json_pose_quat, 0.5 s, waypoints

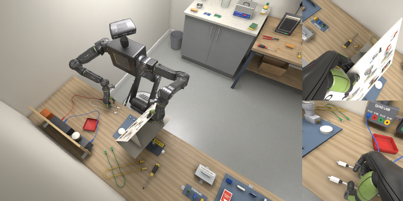R 361 31 38, -9 41 -91, 98 20 -1, 14, tips 18 26 106, 17 67 108, 6 43 74, -10 40 66, -21 39 59. L 413 502 404, 22 -66 -72, -49 -71 50, 0, tips 22 -45 121, 25 -58 124, 6 -53 122, -10 -44 56, -22 -42 51. Base. Camera 763 824 1364, -41 -34 -85, -57 82 -5
{"right": {"position": [0.361, 0.031, 0.038], "rotation": [0.170, -0.619, -0.755, -0.133], "gripper": 0.014, "thumb": [0.018, 0.026, 0.106], "index": [0.017, 0.067, 0.108], "middle": [0.006, 0.043, 0.074], "ring": [-0.010, 0.040, 0.066], "little": [-0.021, 0.039, 0.059]}, "left": {"position": [0.413, 0.502, 0.404], "rotation": [0.322, 0.904, -0.203, 0.196], "gripper": 0.000, "thumb": [0.022, -0.045, 0.121], "index": [0.025, -0.058, 0.124], "middle": [0.006, -0.053, 0.122], "ring": [-0.010, -0.044, 0.056], "little": [-0.022, -0.042, 0.051]}, "base": [0.000, 0.000, 0.000]}

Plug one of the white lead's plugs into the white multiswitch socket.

{"right": {"position": [0.347, 0.059, 0.009], "rotation": [0.169, -0.620, -0.754, -0.133], "middle": [0.006, 0.044, 0.073], "ring": [-0.010, 0.040, 0.065]}, "left": {"position": [0.413, 0.503, 0.405], "rotation": [0.326, 0.901, -0.207, 0.197], "gripper": 0.001, "thumb": [0.018, -0.086, 0.087], "index": [0.019, -0.034, 0.111], "middle": [0.005, -0.033, 0.109], "little": [-0.021, -0.041, 0.052]}}
